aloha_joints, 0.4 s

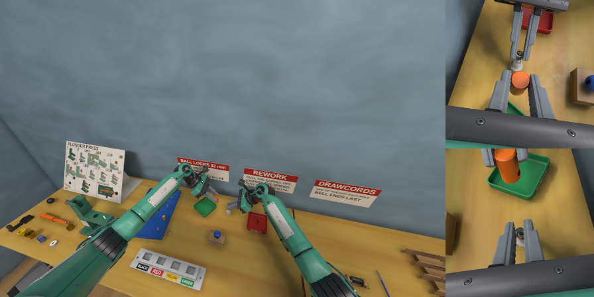R joints 35 5 -30 68 -117 73 -64, 661 40 60, 6 75 -66, 100 -7 1, 11. L joints 42 23 -37 70 -94 82 -73, 666 112 111, -7 -74 -67, -100 9 0, 23. Torso joints 731. Camera 143 12 743, 83 10 -54, 12 -99 0
[0.737, 0.405, -0.640, 1.225, -1.648, 1.423, -1.282, 0.21, 0.603, 0.079, -0.521, 1.196, -2.049, 1.272, -1.119, 0.10, 0.731]

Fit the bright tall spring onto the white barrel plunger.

[0.739, 0.403, -0.641, 1.220, -1.647, 1.424, -1.284, 0.00, 0.606, 0.078, -0.526, 1.192, -2.055, 1.273, -1.111, 0.00, 0.730]
